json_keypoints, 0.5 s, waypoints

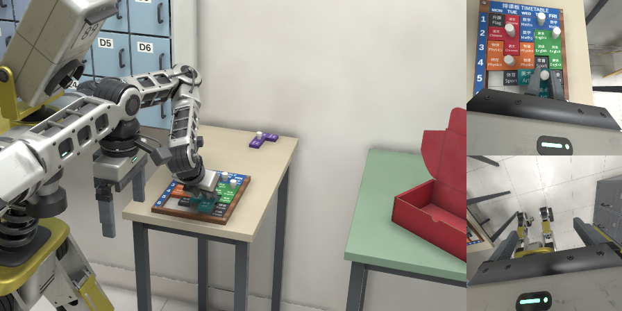R 303 -158 1110, 0 0 -100, 0 -100 0, 110. L 281 368 854, 13 63 -76, 98 -20 0, 16. Base. Camera 747 -1018 1709, -25 86 -45, 96 29 2
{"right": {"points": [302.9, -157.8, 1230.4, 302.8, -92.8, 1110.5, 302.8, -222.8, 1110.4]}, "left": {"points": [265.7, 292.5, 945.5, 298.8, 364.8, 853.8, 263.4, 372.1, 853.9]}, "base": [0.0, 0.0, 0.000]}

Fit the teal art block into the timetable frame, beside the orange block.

{"right": {"points": [302.9, -157.9, 1230.4, 302.8, -92.8, 1110.5, 302.9, -222.8, 1110.4]}, "left": {"points": [265.7, 293.4, 940.2, 291.1, 367.3, 848.6, 271.3, 371.4, 848.6]}}
